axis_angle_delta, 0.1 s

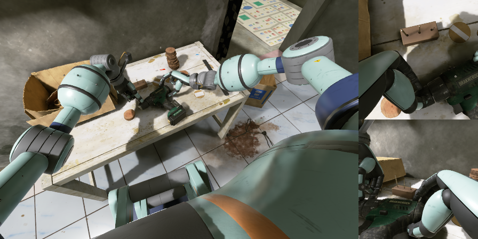R 618 -131 38, 9 68 -73, 88 28 37, 43, tips 13 13 124, 25 71 125, 7 71 126, -10 43 55. L 585 -5 38, -54 -47 -70, -68 -24 69, 8, tips 16 -27 123, 17 -57 124, 7 -44 71, -10 -40 63. Camera 110 -23 597, 50 -17 -85, -33 -95 0

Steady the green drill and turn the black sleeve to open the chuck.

right position: 0.2 0.1 -0.1; rotation: 0.52 -0.55 -0.65 0.8; gripper: 2.8; thumb: 0.6 2.8 -0.5; index: -0.2 -1.3 -0.3; middle: -0.1 -1.4 -0.5; ring: 0.0 -0.1 0.1
left position: 0.0 0.0 -0.1; rotation: 0.18 0.97 -0.14 0.1; gripper: 0.0; thumb: 0.0 -0.4 0.0; index: 0.0 0.1 0.0; middle: 0.0 0.0 -0.1; ring: 0.0 0.0 0.0
